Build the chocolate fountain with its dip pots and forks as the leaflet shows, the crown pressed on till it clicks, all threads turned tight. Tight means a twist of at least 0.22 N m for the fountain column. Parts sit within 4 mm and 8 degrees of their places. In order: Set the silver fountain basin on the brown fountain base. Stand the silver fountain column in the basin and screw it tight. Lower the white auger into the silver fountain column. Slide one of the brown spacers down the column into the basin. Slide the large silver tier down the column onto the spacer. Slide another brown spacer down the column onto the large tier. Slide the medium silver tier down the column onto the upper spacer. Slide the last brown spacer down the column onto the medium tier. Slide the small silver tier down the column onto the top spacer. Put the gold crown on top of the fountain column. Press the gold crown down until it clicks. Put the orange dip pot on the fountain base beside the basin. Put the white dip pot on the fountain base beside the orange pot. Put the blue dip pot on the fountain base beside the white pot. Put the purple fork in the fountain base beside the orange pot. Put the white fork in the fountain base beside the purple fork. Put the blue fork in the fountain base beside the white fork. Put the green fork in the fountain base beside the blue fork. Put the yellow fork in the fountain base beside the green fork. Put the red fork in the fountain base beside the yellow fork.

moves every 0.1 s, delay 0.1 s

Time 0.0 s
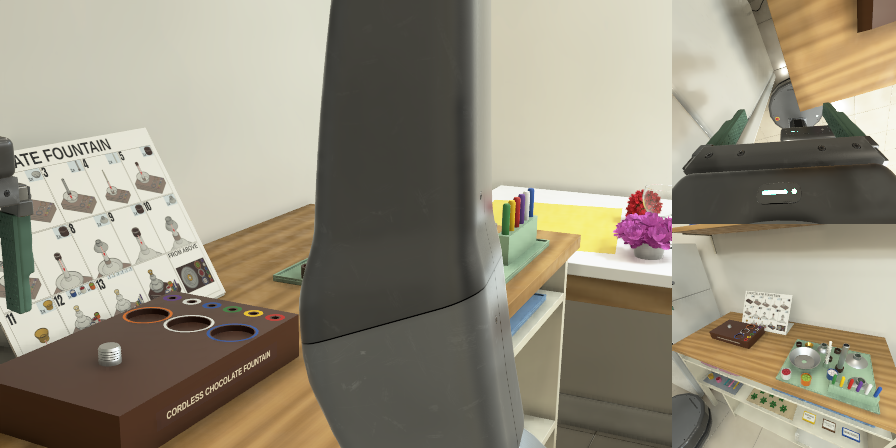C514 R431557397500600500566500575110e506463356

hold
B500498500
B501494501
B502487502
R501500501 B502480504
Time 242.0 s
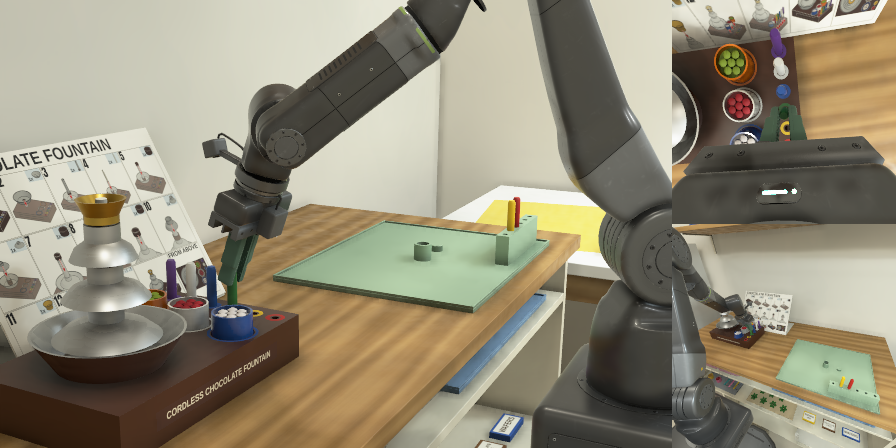C514 R465591536469594516550502586012e549474509

R501500500500500500510
hold
hold
hold
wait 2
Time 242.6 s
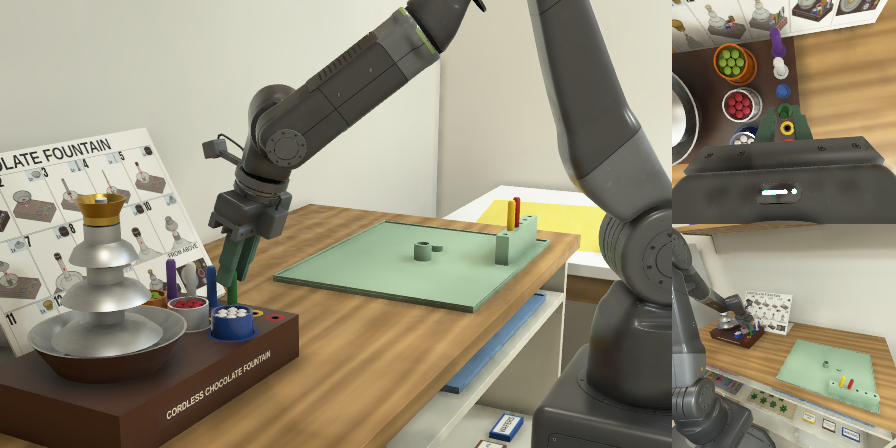C514 R465591536469594516550501586022e549474509

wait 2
R501490500
R502481501
R506477506
R513478512
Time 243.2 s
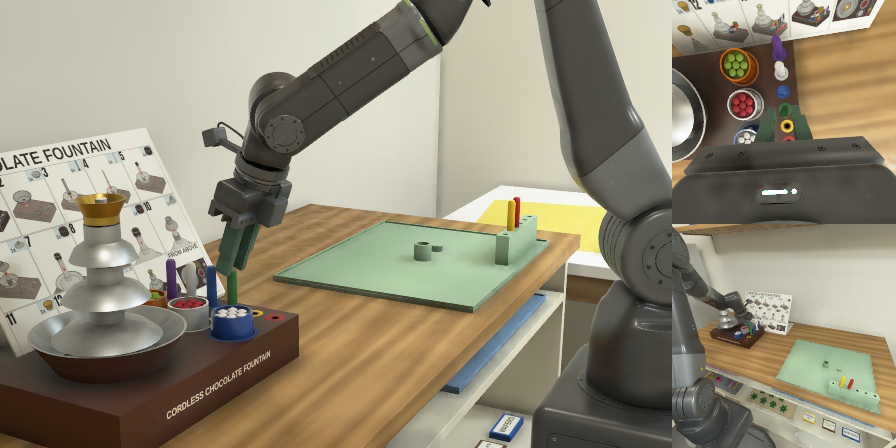C514 R465586537469594516550501586022e552473509

R526482525
R539486537500499500500
R545490545
R547494546
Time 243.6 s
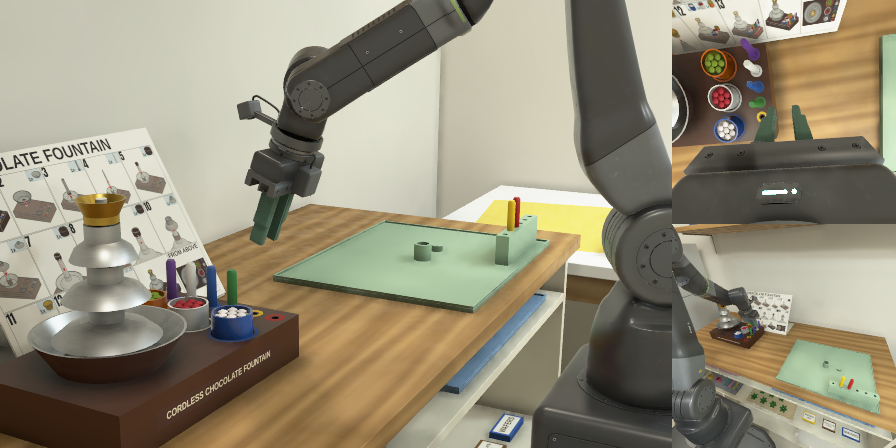C514 R476579546469594516550502587022e563468512

R548496546
R548496547
R547497547
R547498547501500499500
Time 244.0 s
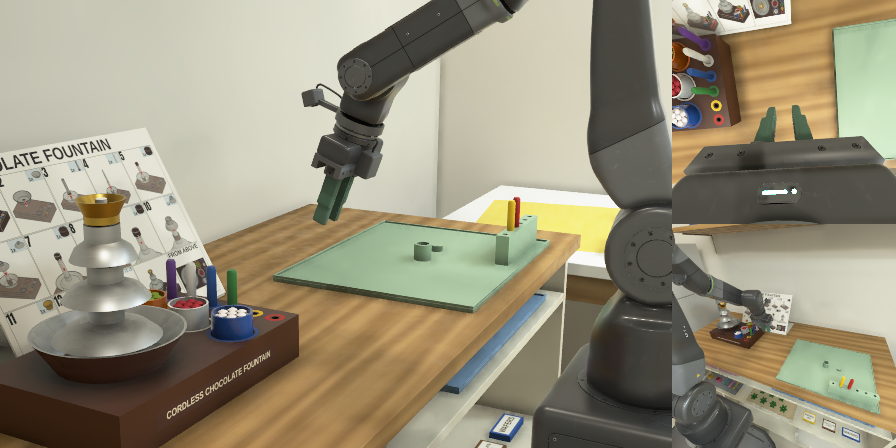C514 R499577569469594515549502587022e575465516

R547498547501499499500
R547498547
R547499547
R547499547
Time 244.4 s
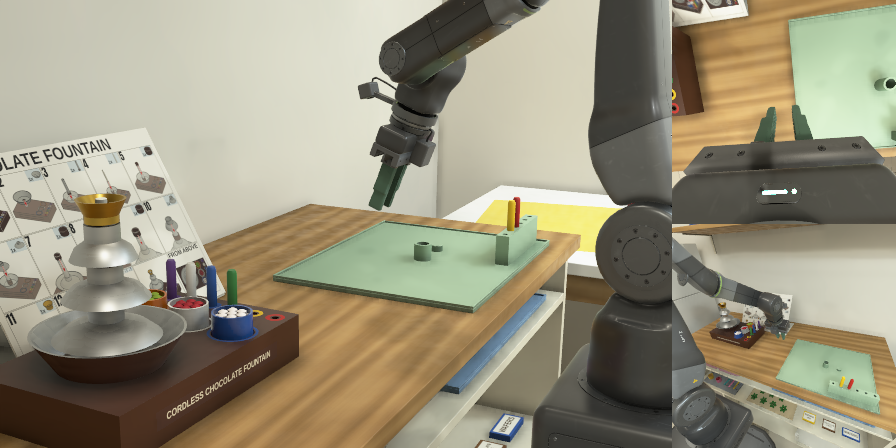C514 R520576589469594516548502588022e582465520

R547499547501500499500
R548500547
R548500547
R547500548500499499500
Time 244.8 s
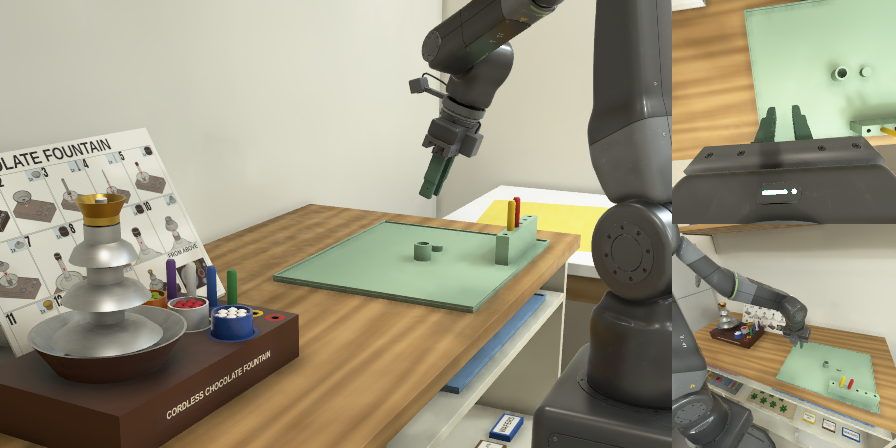C514 R541576609469594516548501588022e584465527

R547501547
R547502547501500499500
R546502547
R545503545
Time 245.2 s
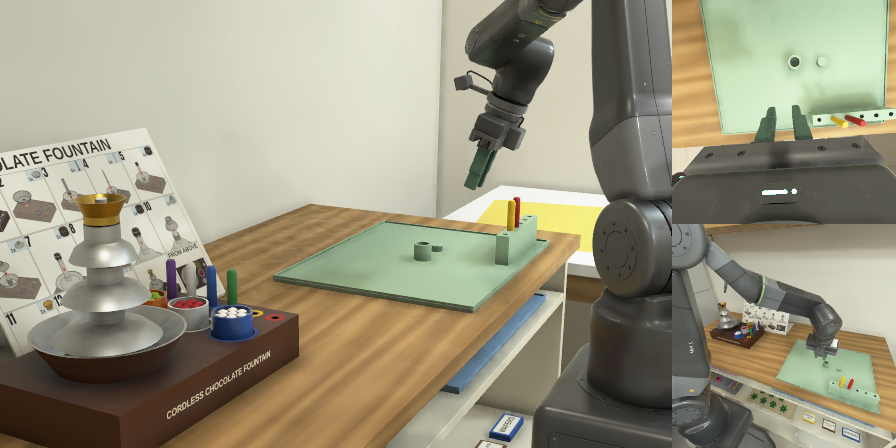C514 R562576629469594516547501588022e587469541

R540506539
R532507531
R521508520
R511507510
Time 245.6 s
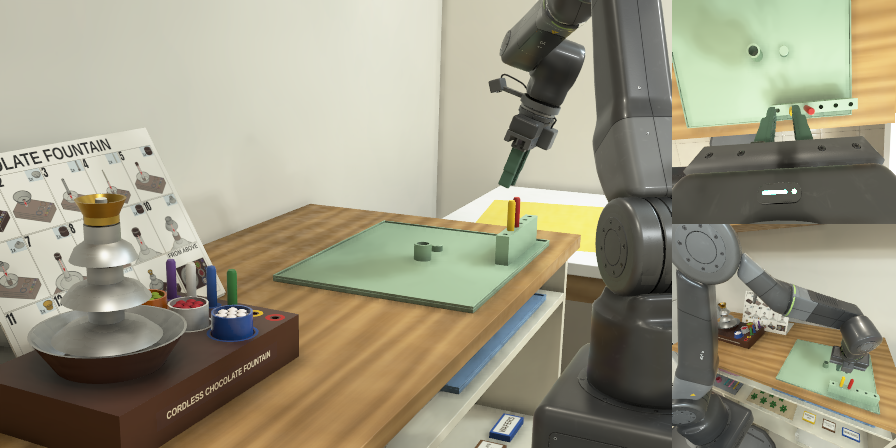C514 R579579645469594516547501588022e591474555

R504504503
hold
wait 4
R499499498
R498499497
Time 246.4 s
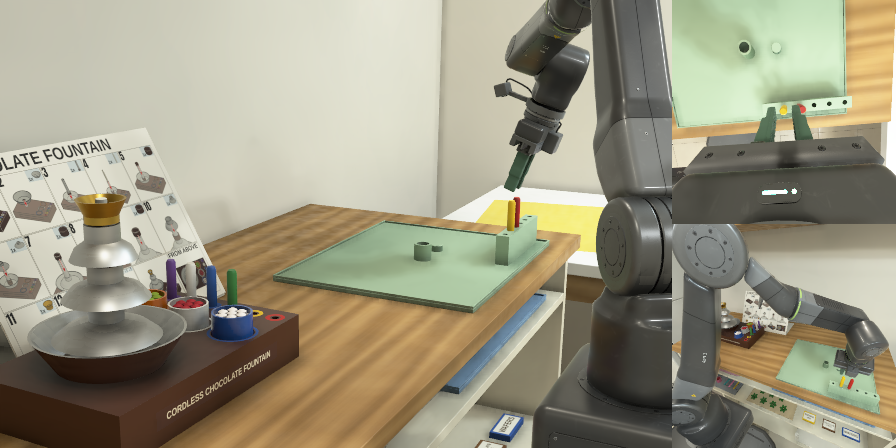C514 R581581647470594516547500588022e592476558

hold
R500500499
hold
R500500499
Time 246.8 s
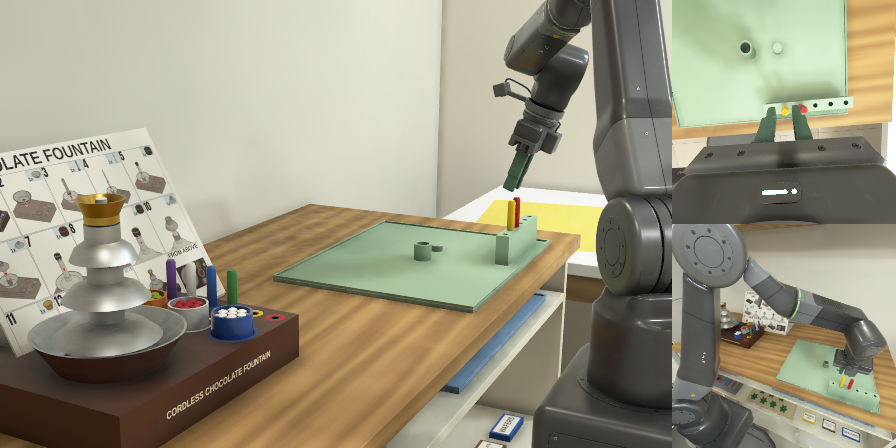C514 R580581646470594516547500588022e592476558

R500508499
R500517499
R500521499
R500518499
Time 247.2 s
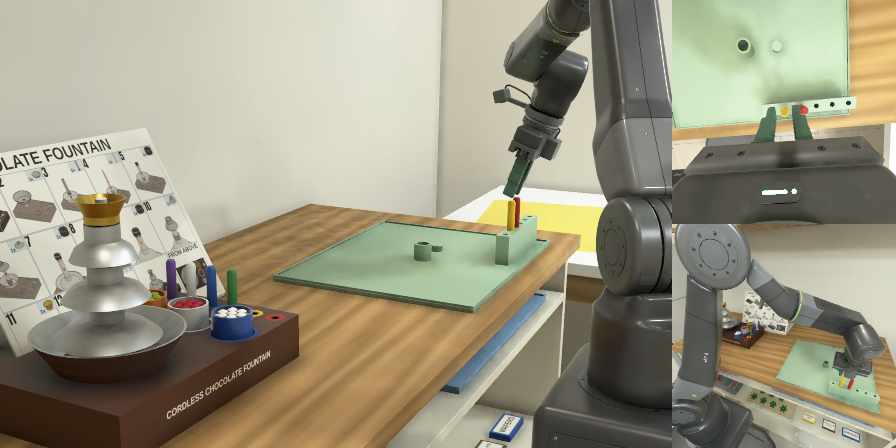C514 R580585646470594516547500588022e591477560

R500511499
hold
hold
R500499498500499500486
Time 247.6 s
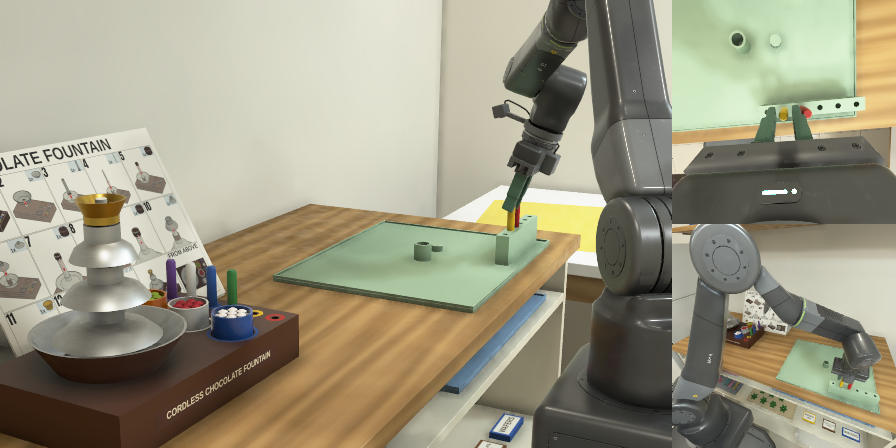C514 R580591646470594516547500588022e591478563

hold
hold
hold
hold
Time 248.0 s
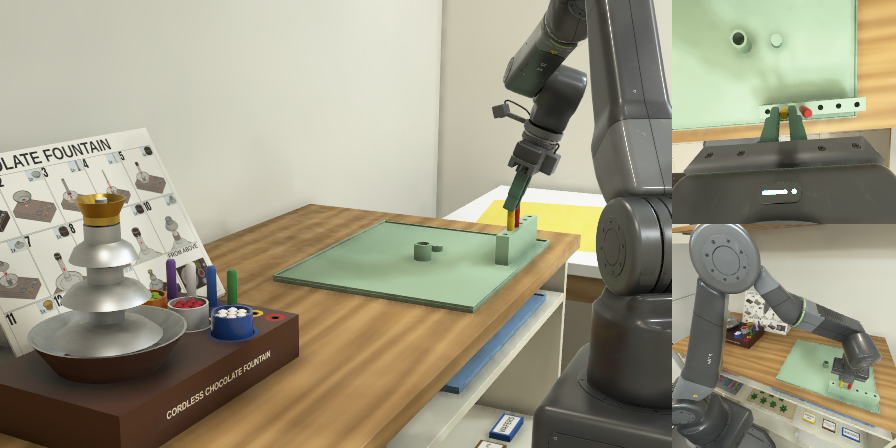C514 R580590646470594516547500588012e591478563

R500499499500500500496
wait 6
R500491499
R500482499
R500470499
R499464498
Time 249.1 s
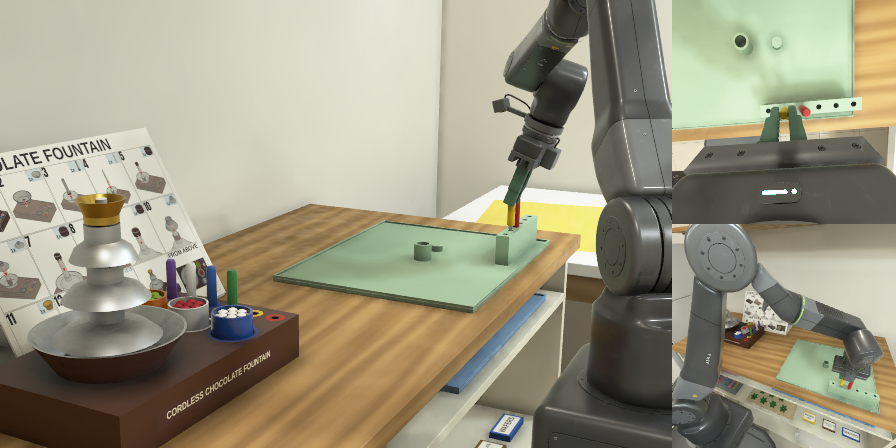C514 R580588646470594516547500588012e591477561

R494467491
R485477483
R473485470
R463490459500501500500
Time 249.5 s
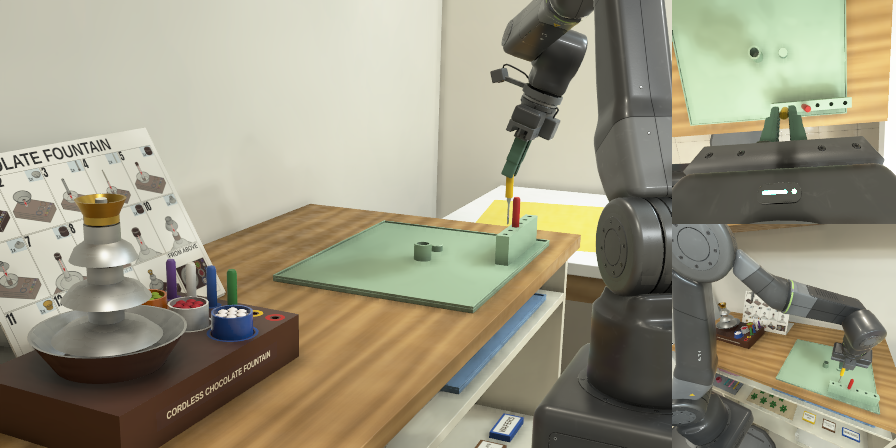C514 R577574643470594516547500588012e591473552

R458493452
R458495451
R458497452
R457498452
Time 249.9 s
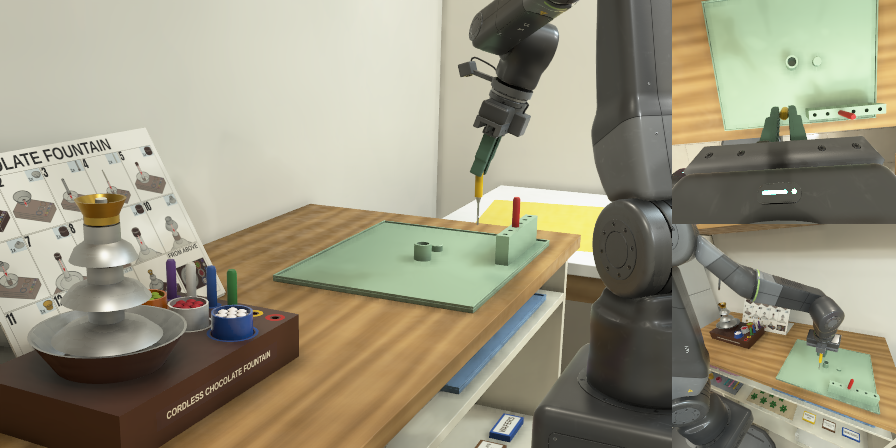C514 R559570624470594516548500588012e588467535

R457498451
R457498451
R457499452500501500500
R457500452
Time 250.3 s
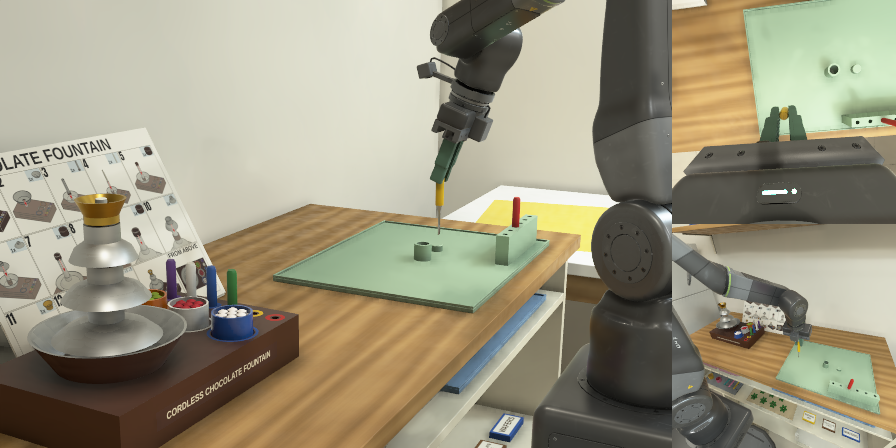C514 R540570603470594516548500588012e587464522

R457500452
R457500452
R457501452
R457501452
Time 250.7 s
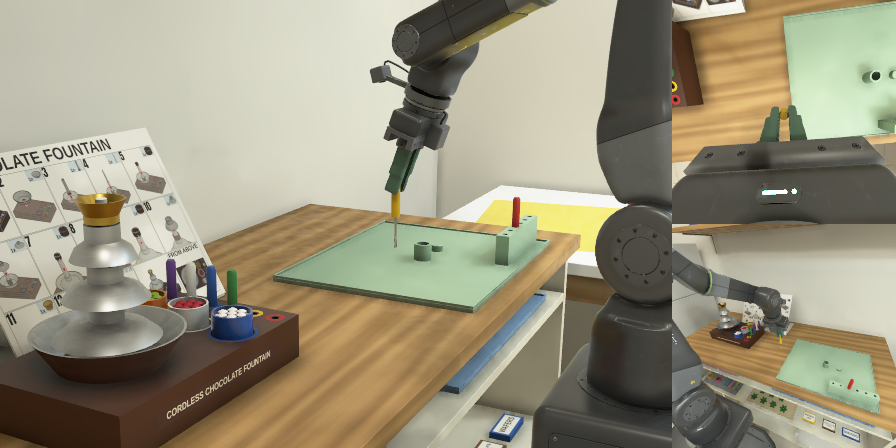C514 R523570585471594517549499587012e588463514

R457501453500501501500
R456501453
R456502452
R456503452
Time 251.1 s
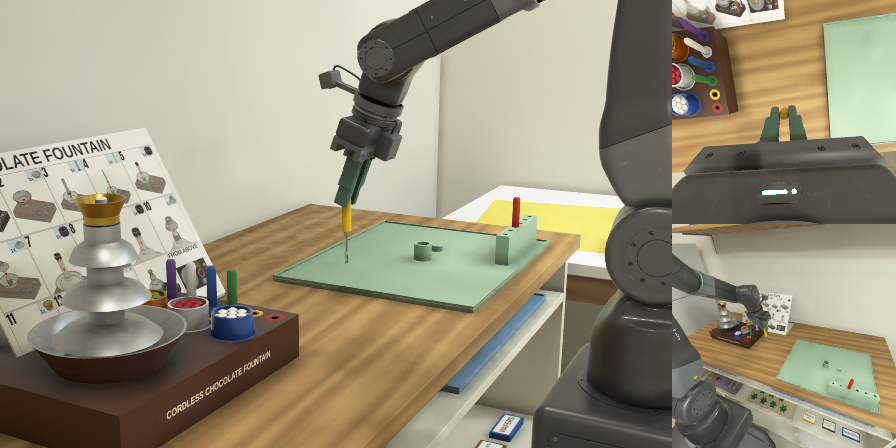C514 R501571562471594518550499587012e584464512

R457504453
R458505455
R464507461
R471508468
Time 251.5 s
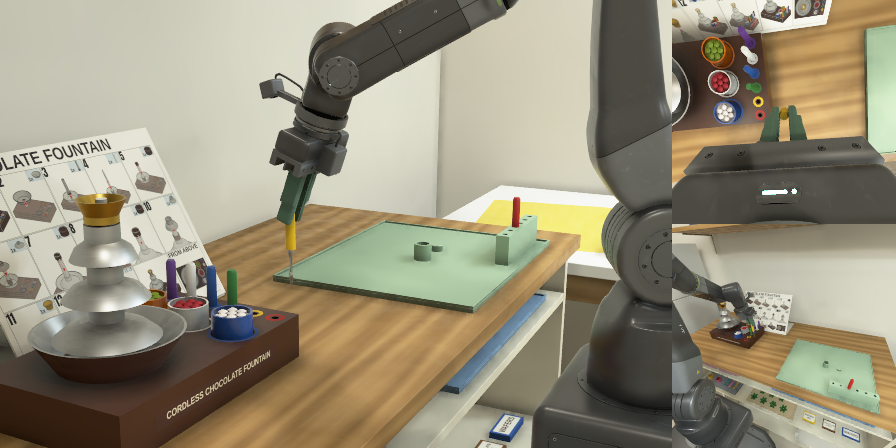C514 R482572542471594518550499587012e572466509

R481508480
R490508490
R497505496
hold
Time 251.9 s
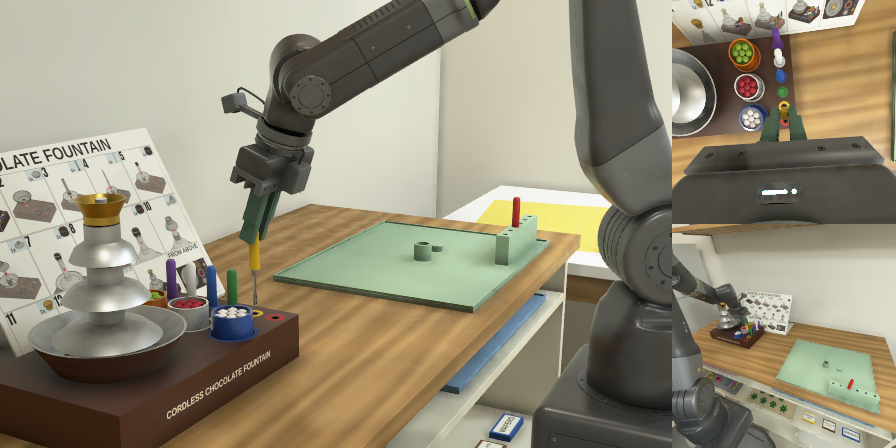C514 R473576532470594517550500587012e564468507

hold
R501499501
hold
R501499501500501500500
R501502501
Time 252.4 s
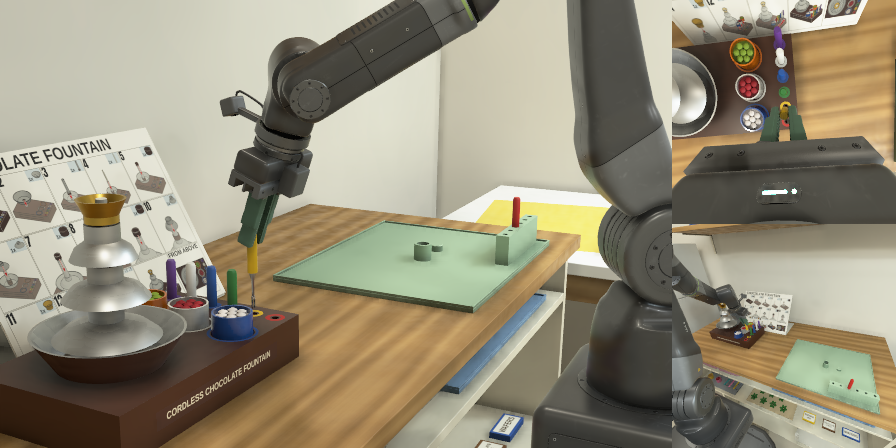C514 R473577532470594517550500587012e564468507

R501506501499500501500
R501511501
R500514501
R500518500
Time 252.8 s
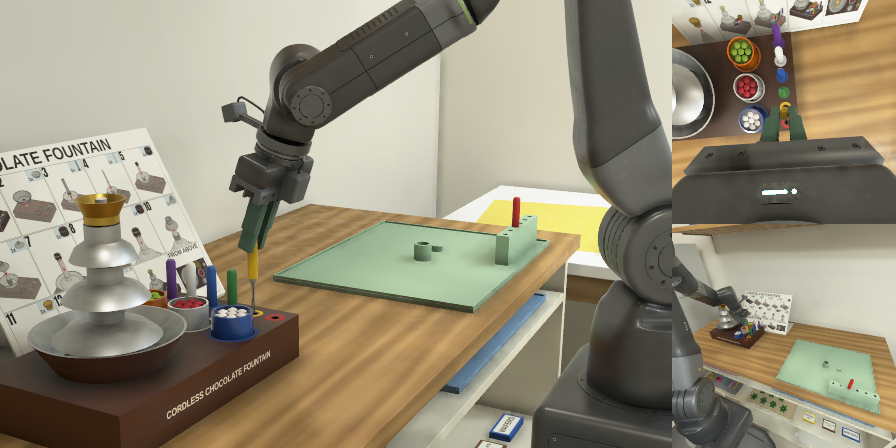C514 R473579532470594517550501587012e562469507

R501522500
R501521500
R501517500499500500500
R501510500
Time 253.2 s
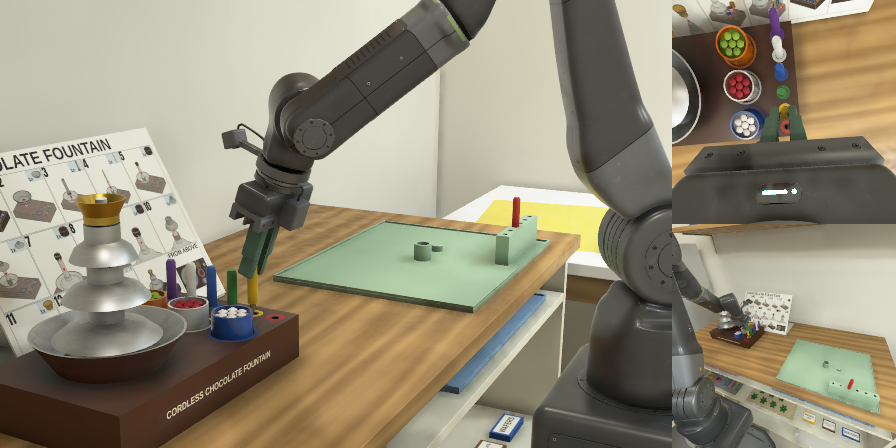C514 R472588532470594517550501587012e556471507

hold
hold
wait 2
R502500501
R502500502
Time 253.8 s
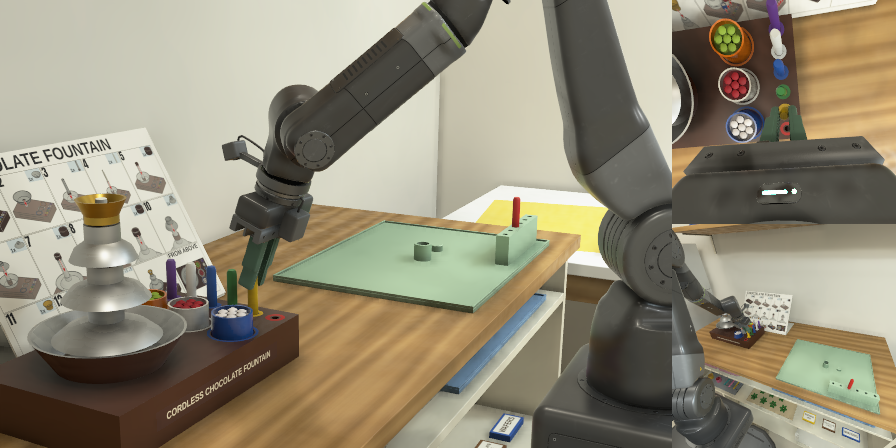C514 R472591532470594516550501587012e554472507

hold
hold
R501500501501500500510
hold
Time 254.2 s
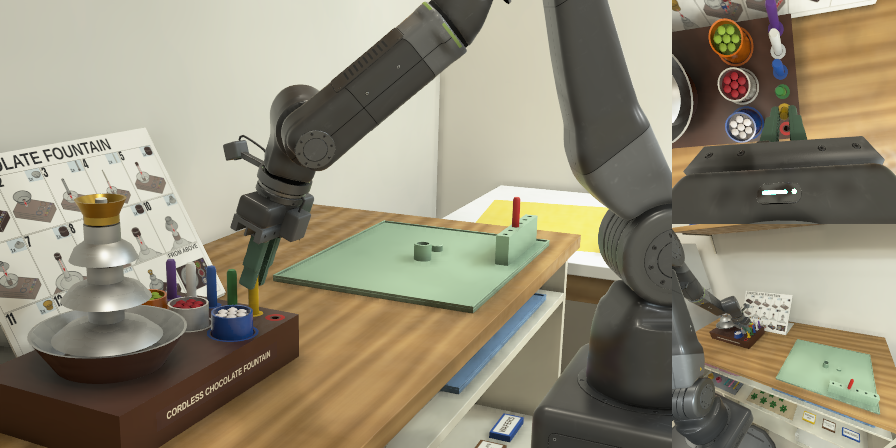C514 R473591533470594515550502587012e554472508

hold
hold
hold
hold
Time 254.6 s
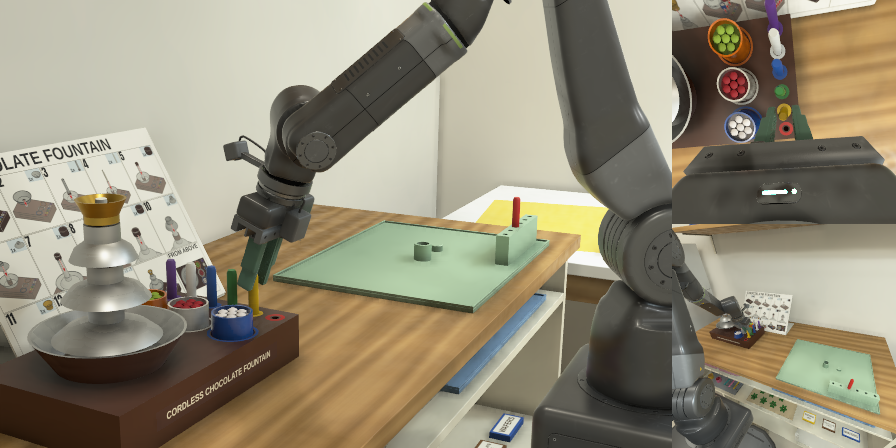C514 R473591533470594516550501587022e554472507

hold
hold
R501491500
R502483501
R505478504
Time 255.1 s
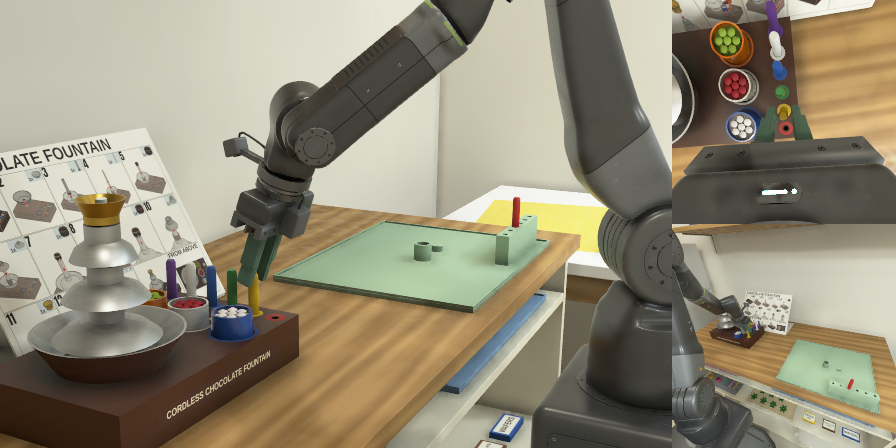C514 R473589533470594516550501587022e555471507

R510478510
R521482523
R532486536
R539490544
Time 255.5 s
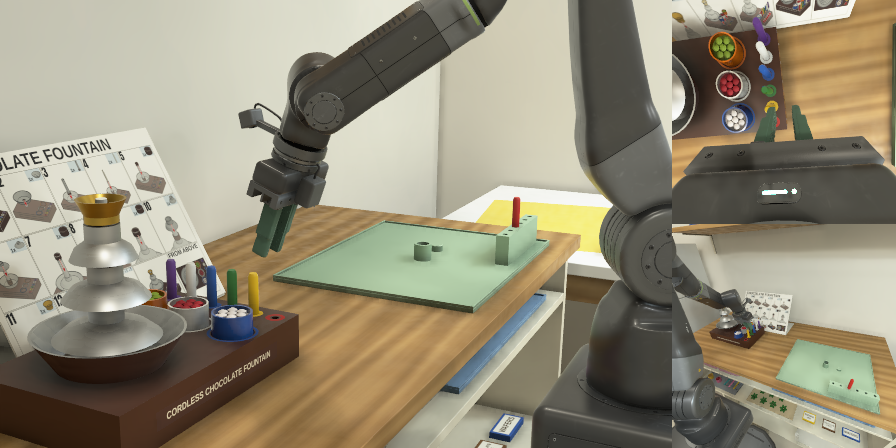C514 R479581540470594516550501587022e564468509

R542493547
R543495547
R543496547
R542497547500499499500
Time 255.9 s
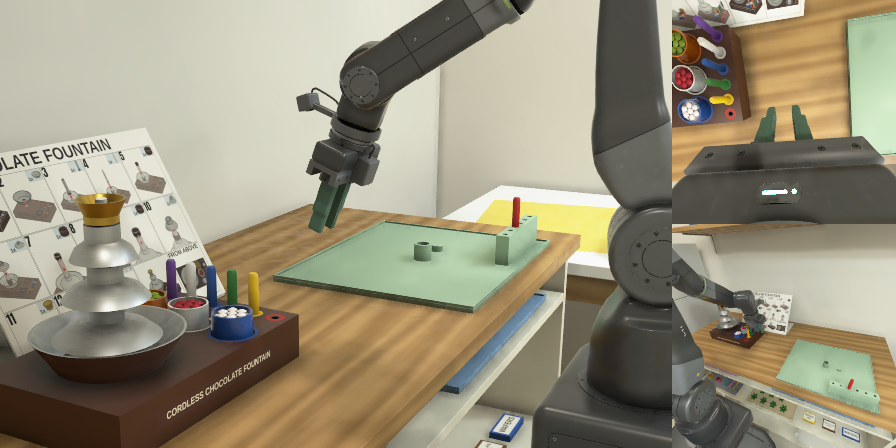C514 R498578560469594516550502587022e576465513

R542498548
R542498548
R543498548
R543498547501500499500
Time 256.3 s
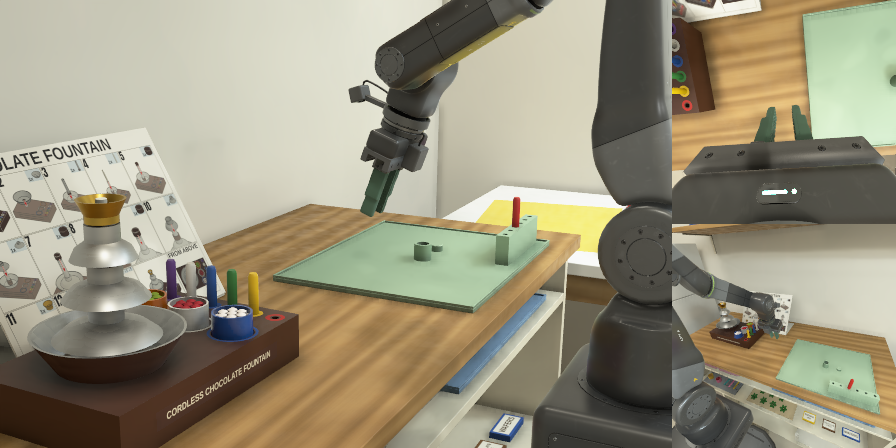C514 R514577578469594515549502587022e583464517

R542499548
R541499548501500500500
R542500548
R542500548501499499500
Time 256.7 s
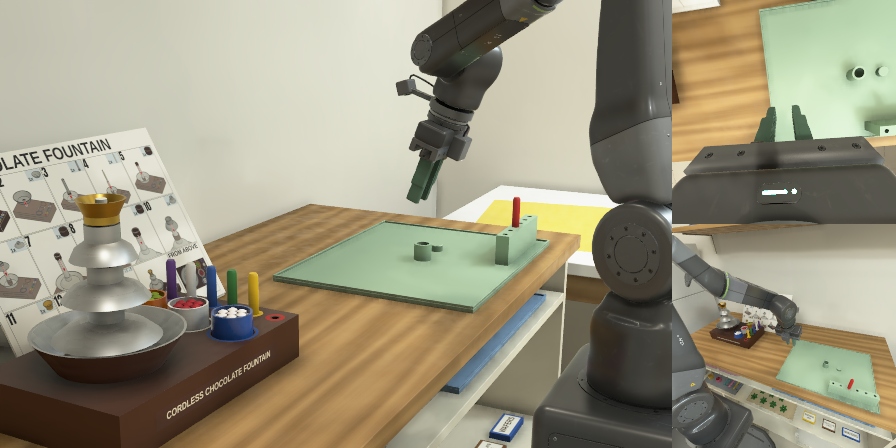C514 R535576601469594516548501587022e585465523

R542500548
R542500547
R542501547
R542501547
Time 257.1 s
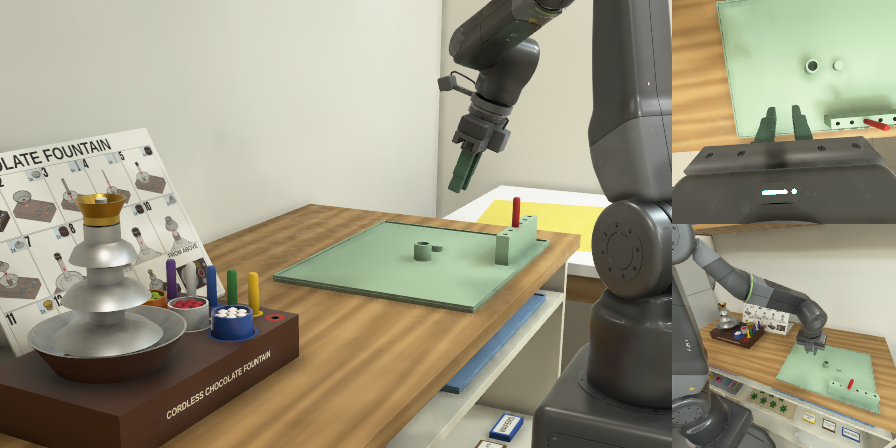C514 R554576621469594516548501588022e585467535

R542501547
R541502546
R539504544
R534505538
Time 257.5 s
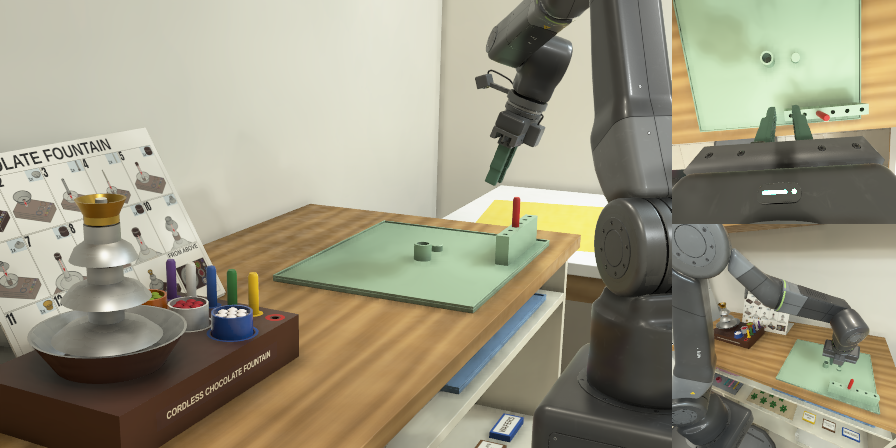C514 R573577642469594516548501588022e589472551

R528506530501499500500
R518507519
R509507509
R503504503
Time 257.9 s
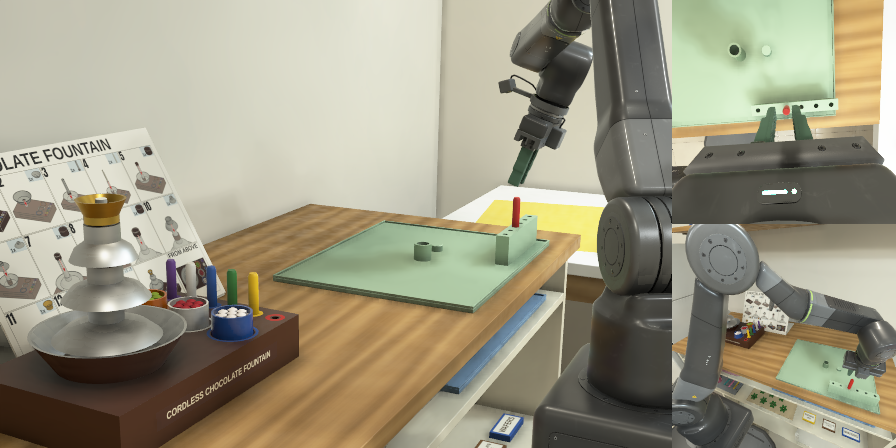C514 R584580653469594515547501589022e593478563

hold
hold
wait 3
R499499497
hold
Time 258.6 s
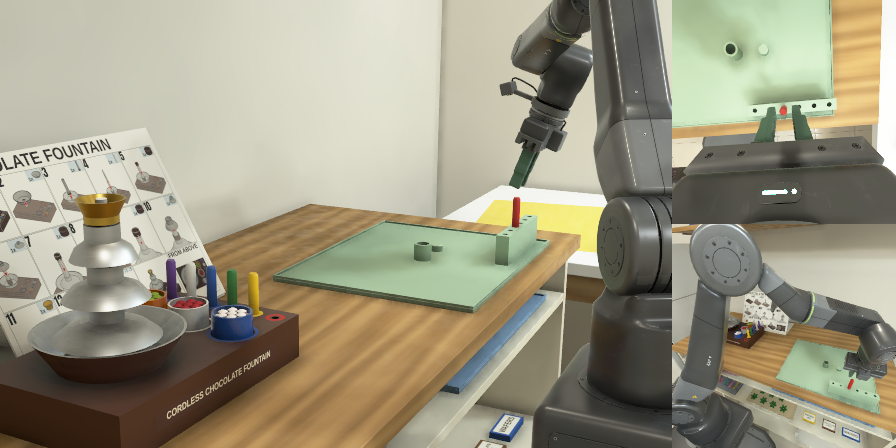C514 R584581654469594516547500588022e593479564

hold
hold
R500509499
R499518499
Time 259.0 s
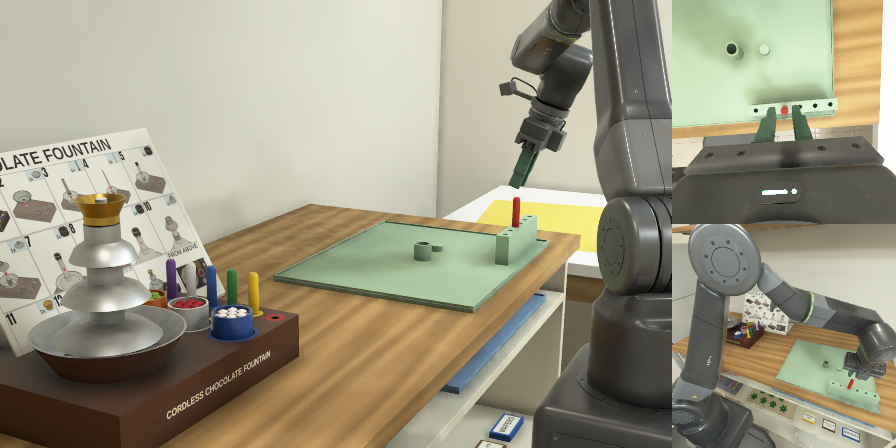C514 R584581653469594516547500588022e593479564

R499521500
R500518499
R501510498
hold
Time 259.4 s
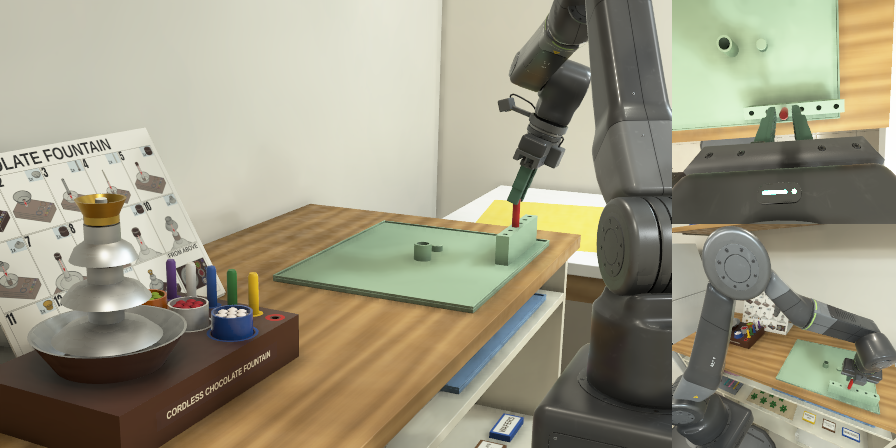C514 R584589653469594516547500588022e593481567

R500499499
R500499500500500499486
hold
hold
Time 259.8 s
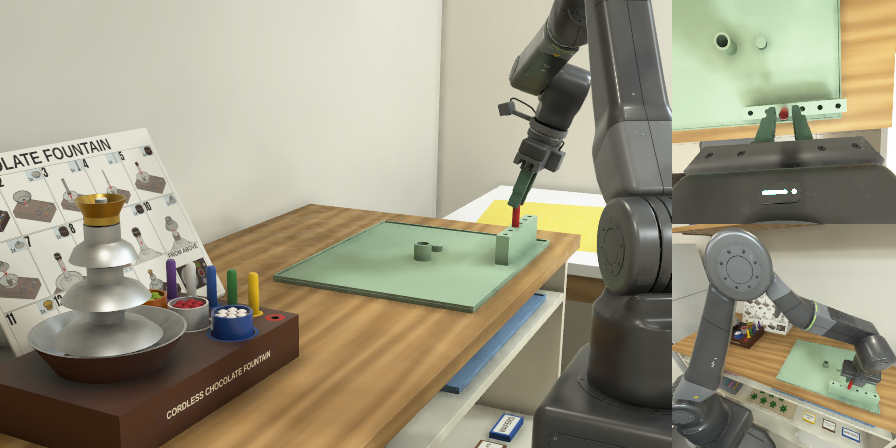C514 R584590653469594516547500588022e593481568

hold
hold
hold
R500499498500500500496
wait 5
R500491499
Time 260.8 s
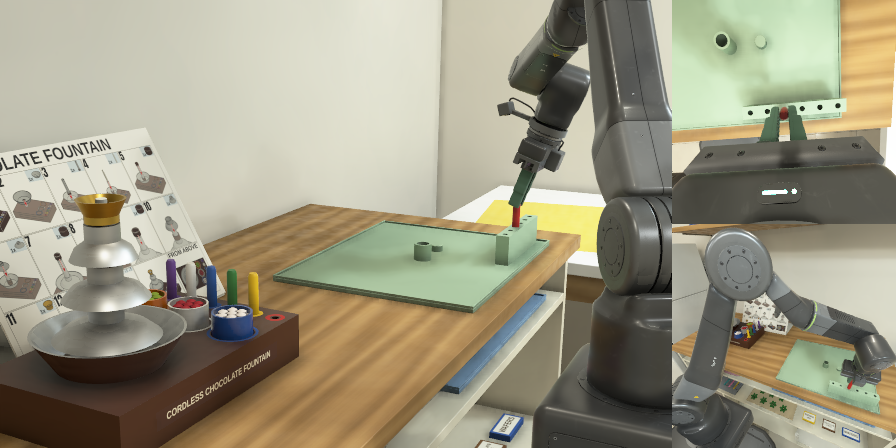C514 R584590653470594516547500588012e592481568

R500481499
R500470499
R498463498
R493467490
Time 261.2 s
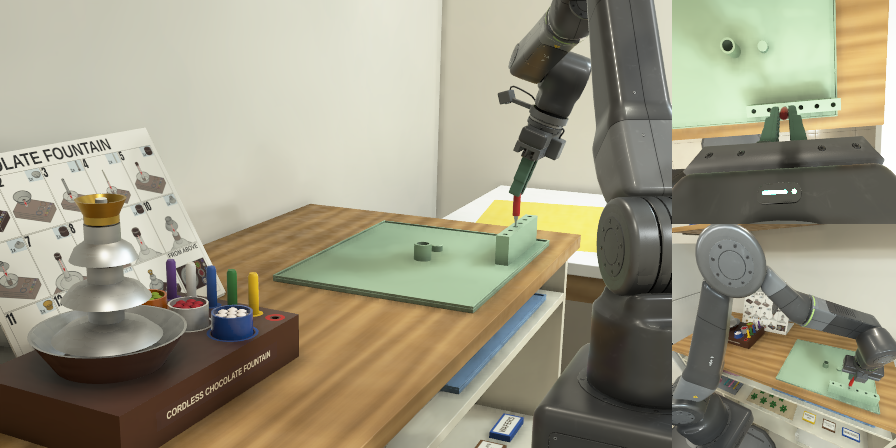C514 R584583653470594516547500588012e593479564

R485477479
R473486465
R464490454
R459493448500501501500
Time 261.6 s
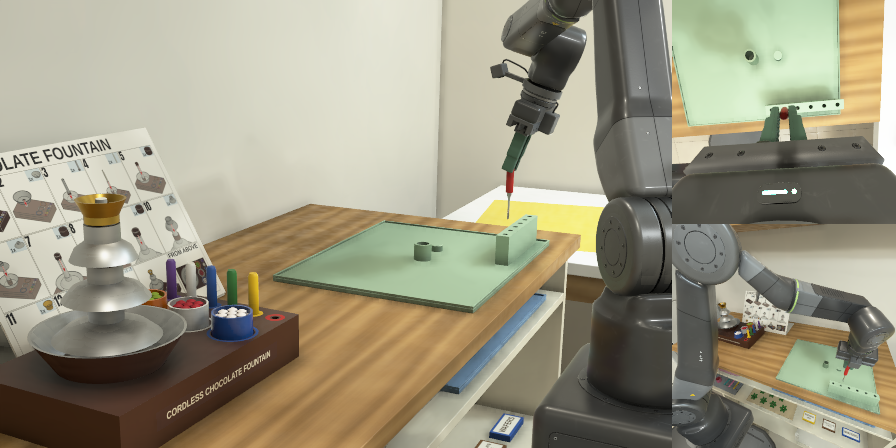C514 R577572645470594516547500588012e591473553

R459496447
R460497448500500500500
R460498448
R459499447
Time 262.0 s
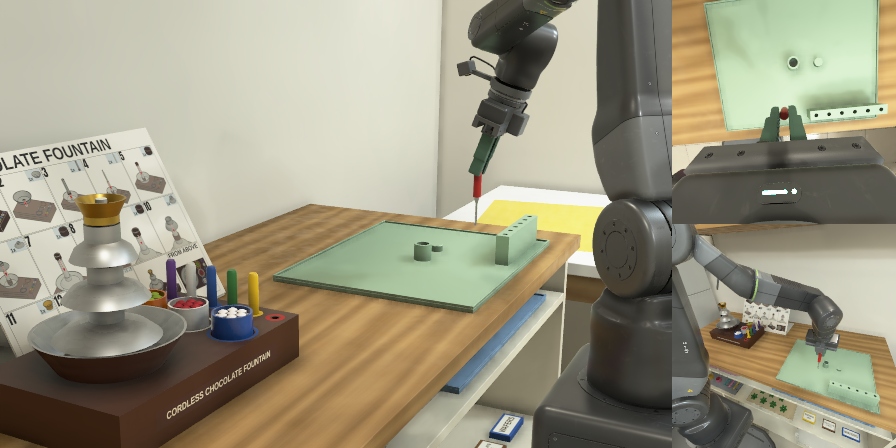C514 R559570623470594517548500588012e588467534

R459499447
R459499447499501501500
R459499448
R459500448500500500500
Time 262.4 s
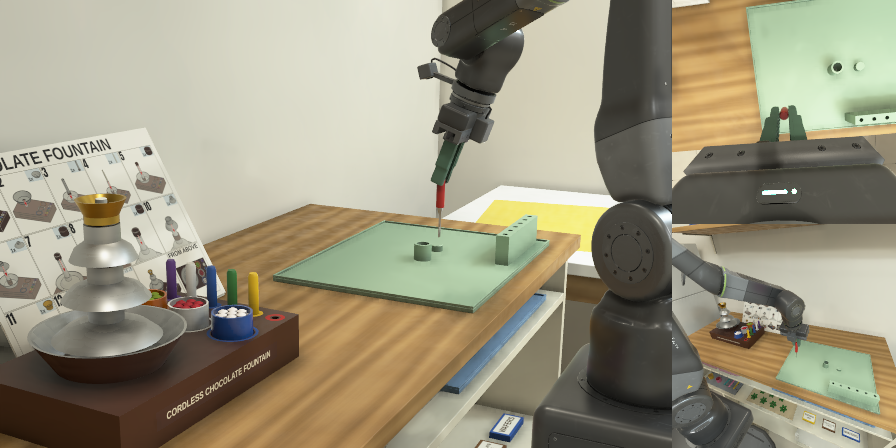C514 R542570603470594517548499588012e589464519

R459500448500500500500
R459500448
R459501448
R458501448
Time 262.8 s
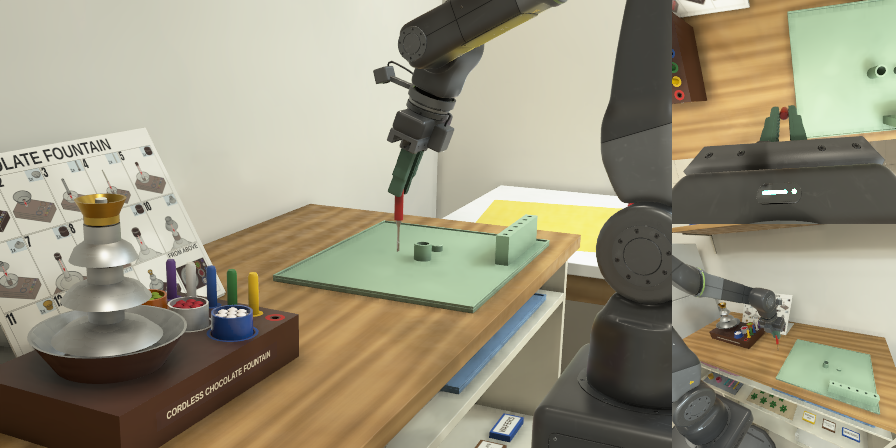C514 R524570581471594517549499587012e591463512

R458502448
R458502449499501501500
R458503449
R459504448
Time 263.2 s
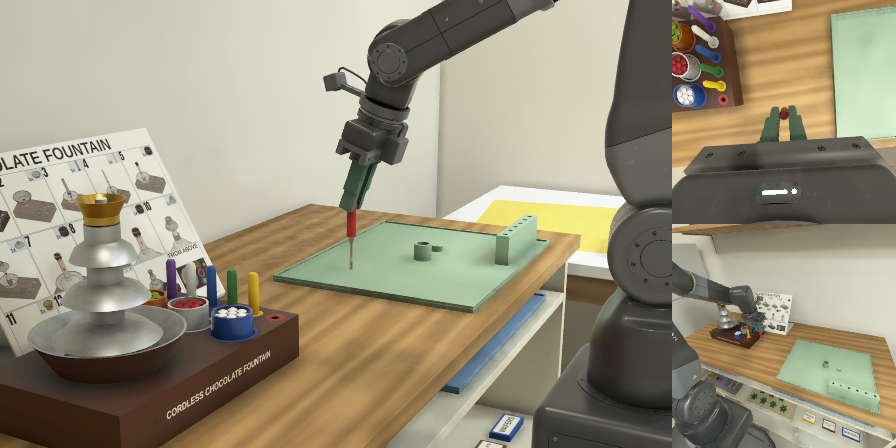C514 R506571559471594517549499587012e587463510

R460505450
R464506456500500500500
R470508465
R481509477
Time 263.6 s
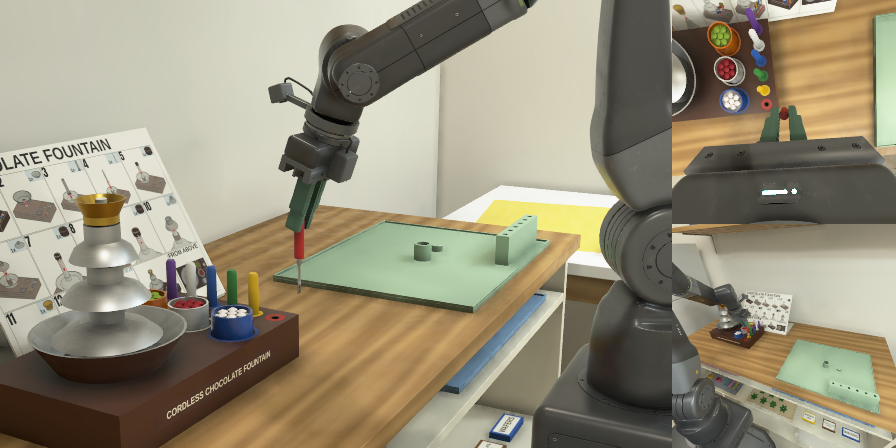C514 R486573535471594518550499587012e576465508

R490508488
R496505496
hold
hold
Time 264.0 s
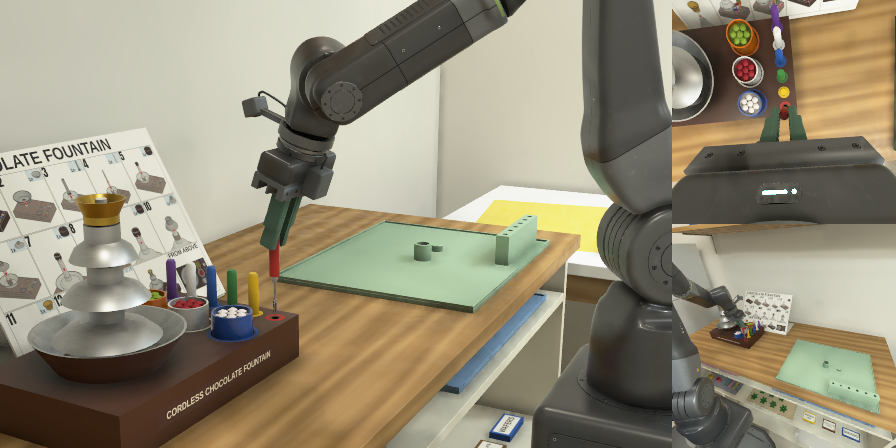C514 R480576528471594517550500587012e570466506

R501499500
R501500500
R501503500
R502508501501500499500
R502513501
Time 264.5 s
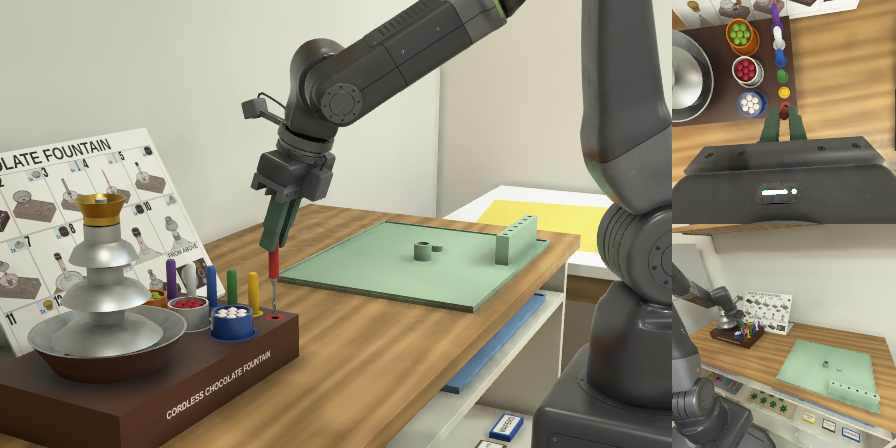C514 R480577528470594517550500587012e569466506

R501516500
R500520500
R501523500
R501519501
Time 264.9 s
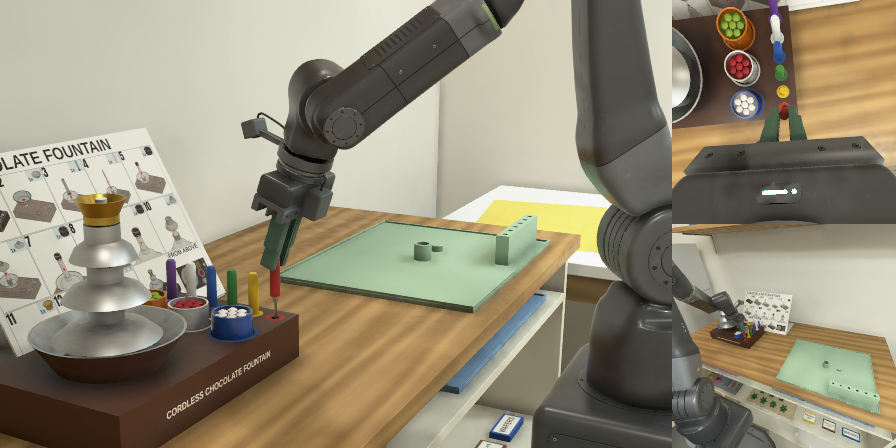C514 R480584528471594518550498587012e564468506

R501512500
R501506500
hold
hold
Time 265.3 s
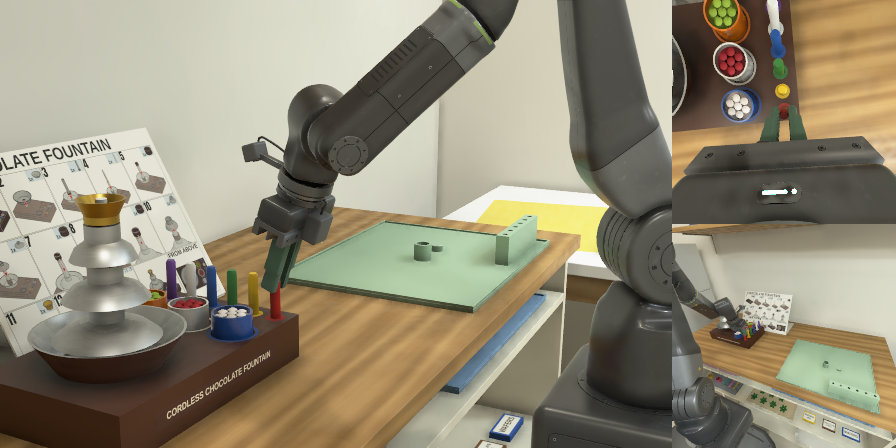C514 R480591528471594518550498587012e560470505

hold
hold
R501499501
R502499502
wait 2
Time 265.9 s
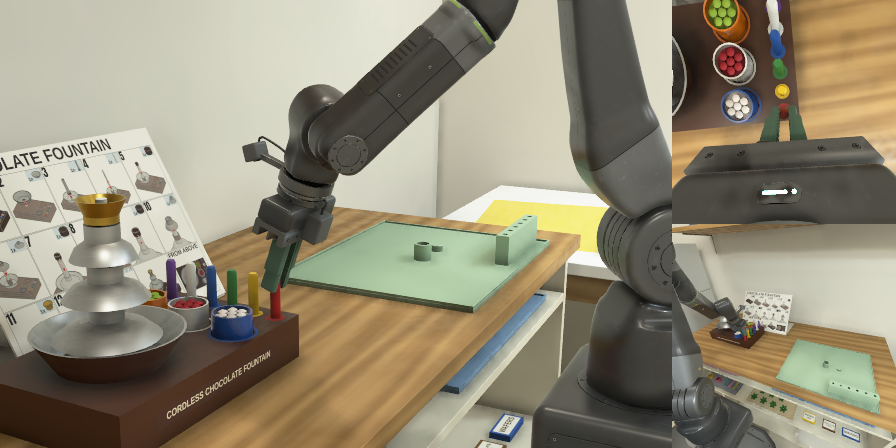C514 R480591528471594518550499587012e560469506

hold
R501500501500500500510
hold
hold
hold
